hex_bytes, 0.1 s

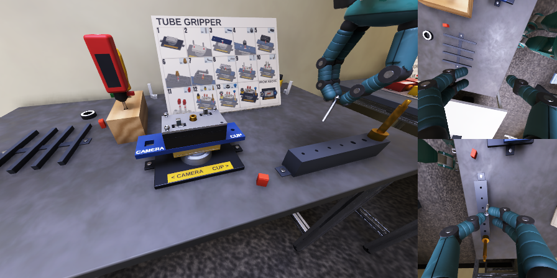R 216 82 226, 1 100 -1, -25 1 97, 6, tips 0 -11 145, 12 9 144, -12 16 146. L -328 -44 137, 0 100 0, 47 0 -88, 66, tips 0 42 142, 12 -41 143, -12 -41 142. Base. Head 0 38. Camera 233, 0 61 79, 100 0 0

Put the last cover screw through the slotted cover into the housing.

94E85B7B781A7F3800F878008008008008008008008008008008008008008008007BE800800800800800800800800800800800800800800
